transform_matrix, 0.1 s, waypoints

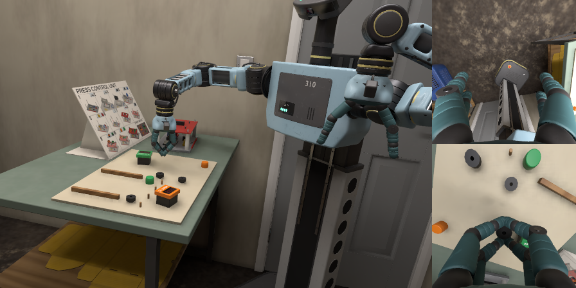R 394 -348 881, 0 0 -100, 93 -37 0, 0, tips 19 -2 129, 19 4 129, -19 3 130, -19 -3 131. L 301 300 1091, 0 0 -100, 48 -88 0, 112, tips 19 66 131, 19 -66 131, -19 -66 131, -19 66 131. Base. Camera 894 606 1237, -59 -76 -28, -80 59 9
right matrix: 0.366 0.931 -0.004 0.394 0.931 -0.366 -0.003 -0.348 -0.005 -0.003 -1.000 0.881; gripper: 0.000; thumb: 0.019 -0.002 0.129; index: 0.019 0.004 0.129; middle: -0.019 0.003 0.130; ring: -0.019 -0.003 0.131
left matrix: 0.879 0.476 -0.001 0.301 0.476 -0.879 -0.003 0.300 -0.002 0.002 -1.000 1.091; gripper: 0.112; thumb: 0.019 0.066 0.131; index: 0.019 -0.066 0.131; middle: -0.019 -0.066 0.131; ring: -0.019 0.066 0.131
base: 0.000 0.000 0.000

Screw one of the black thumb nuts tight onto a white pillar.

right matrix: 0.366 0.931 -0.001 0.379 0.931 -0.366 0.004 -0.369 0.003 -0.003 -1.000 0.907; thumb: 0.019 0.006 0.125; index: 0.019 -0.010 0.122; middle: -0.019 -0.013 0.121; ring: -0.019 0.015 0.120
left matrix: 0.879 0.476 -0.001 0.301 0.476 -0.879 -0.003 0.300 -0.002 0.002 -1.000 1.092
base: -0.001 -0.001 0.000
